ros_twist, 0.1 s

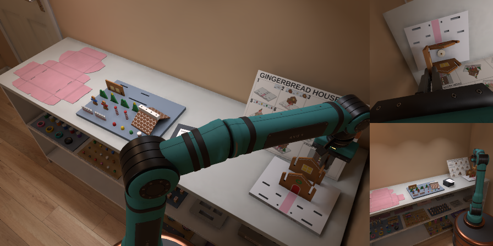R 408 -539 181, -1 1 -100, 41 91 0, 5. Camera -227 -277 959, 66 21 -72, 25 -97 -5

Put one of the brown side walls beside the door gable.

twist: {linear: {x: 0.000, y: 0.000, z: 0.000}, angular: {x: -0.02, y: -0.03, z: 0.00}}
gripper: {position: 0.000}
